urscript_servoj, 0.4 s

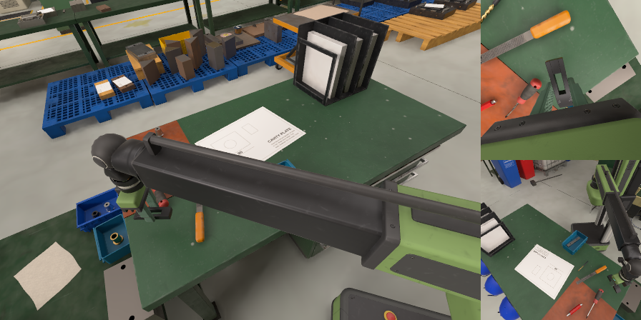R joints -85 375 0 -88 -20, 125 903 103, 1 4 -100, -96 -27 -2, 32. Torso joints 659. Camera -117 510 678, 63 26 -73, 29 -95 -8
servoj([-1.4888, 0.375, -0.0025, -1.5283, -0.3515])
rq_move(181)
set_torso([0.659])

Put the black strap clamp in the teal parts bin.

servoj([-1.4879, 0.375, -0.0029, -1.5296, -0.3523])
rq_move(255)
set_torso([0.666])
